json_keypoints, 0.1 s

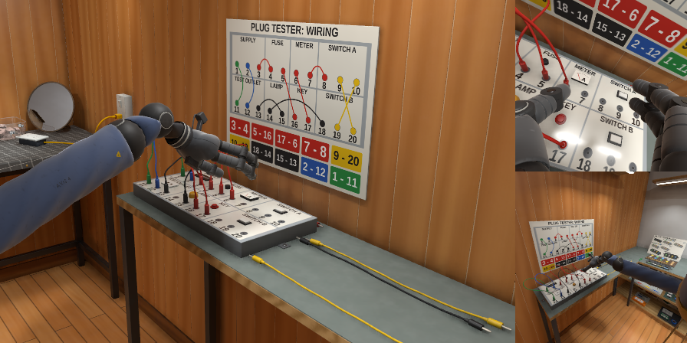R 824 -10 148, 80 17 -58, 38 -88 27, 90, tips 0 -57 177, 15 56 178, -15 55 178. Base. Camera 244 -1148 546, 47 83 -30, 87 -49 1
{"arm": {"points": [728.8, -29.8, 217.6, 803.1, 38.9, 132.8, 845.4, -58.4, 162.5], "thumb": [0.0, -57.2, 176.9], "index": [15.2, 55.5, 178.2], "middle": [-15.2, 55.3, 178.3]}, "base": [0.0, 0.0, 0.000]}

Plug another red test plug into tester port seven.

{"arm": {"points": [735.3, -16.8, 230.8, 808.9, 36.6, 135.0, 842.2, -62.7, 168.5], "thumb": [0.0, -56.9, 176.3], "index": [15.2, 55.5, 177.9], "middle": [-15.2, 55.2, 178.3]}, "base": [-0.1, 0.1, 0.000]}
